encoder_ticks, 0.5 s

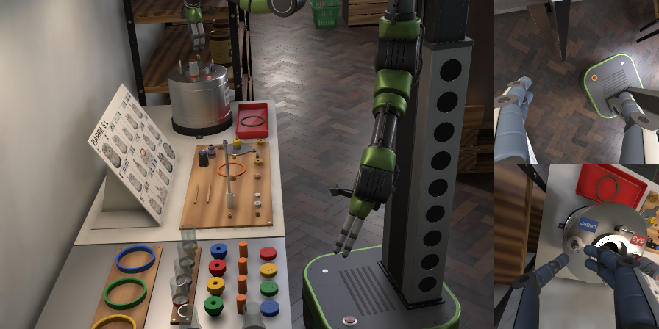R joints 37 21 82 -22 -78 -138, 503 -569 272, -2 12 -99, -19 98 12, 22, tips 0 -20 146, 12 19 147, -12 19 146. L joints 58 -5 64 15 -107 -8, 240 339 12, 21 -27 -94, -52 -84 12, 126, tips 0 75 145, 12 -74 147, -12 -74 147. Torso joints 817. Base. Camera 670 1498 868, -14 -87 -47, -98 19 -6
2464,2289,2980,1798,1158,483,22,0,-20,146,12,19,147,-12,19,146,2709,1994,2773,2218,831,1958,126,0,75,145,12,-74,147,-12,-74,147,817,0,0,2048

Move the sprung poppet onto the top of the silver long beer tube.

2463,2284,2957,1795,1184,495,22,0,-20,146,12,18,147,-12,20,146,2709,1994,2773,2218,831,1958,126,0,75,145,12,-74,147,-12,-74,147,817,0,0,2048
